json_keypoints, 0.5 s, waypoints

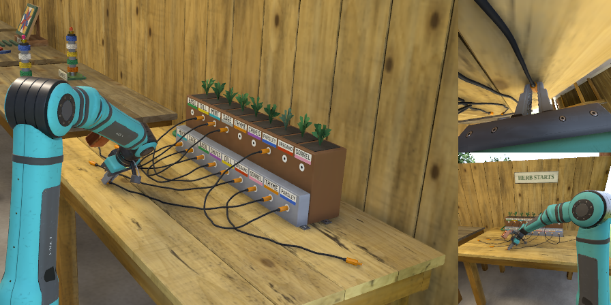R 401 588 836, -30 59 -75, -89 -45 0, 12. Base. Camera -48 -1141 1547, 43 84 -32, 90 -44 5
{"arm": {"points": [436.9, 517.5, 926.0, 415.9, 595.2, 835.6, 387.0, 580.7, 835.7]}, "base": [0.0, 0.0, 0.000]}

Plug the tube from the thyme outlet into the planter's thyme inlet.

{"arm": {"points": [482.5, 477.3, 1014.4, 498.3, 554.9, 923.7, 478.0, 556.3, 923.6]}, "base": [-0.2, 0.0, 0.000]}
